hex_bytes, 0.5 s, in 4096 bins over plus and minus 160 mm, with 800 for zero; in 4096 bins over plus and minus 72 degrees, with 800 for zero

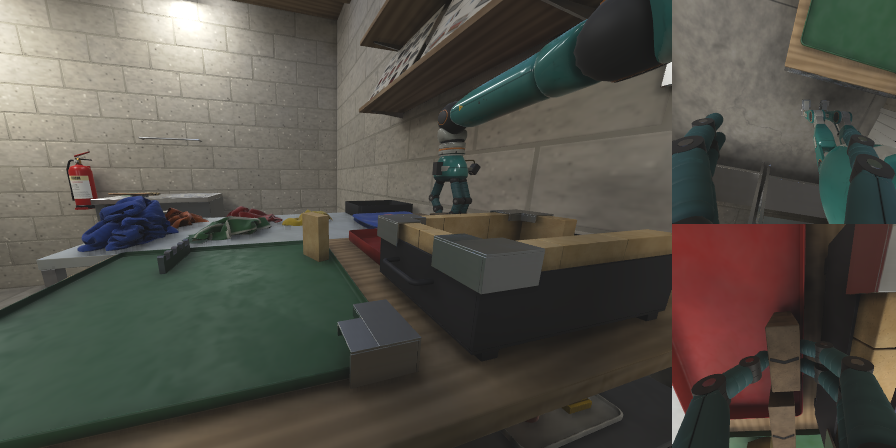R 285 93 573, 1 100 -1, 27 -1 -96, 27, tips 0 -22 145, 12 22 147, -12 22 146. L -414 -96 -74, 0 100 0, 90 0 44, 126, tips 0 75 145, 12 -74 147, -12 -74 147. Base. Head -26 12. Camera 207, 0 20 98, 100 0 0

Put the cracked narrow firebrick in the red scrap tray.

7FD8036FE7FC8007F2A0B8007328188008AE8108008AD810800800800800800800000800800800800800800800800800800800800800800
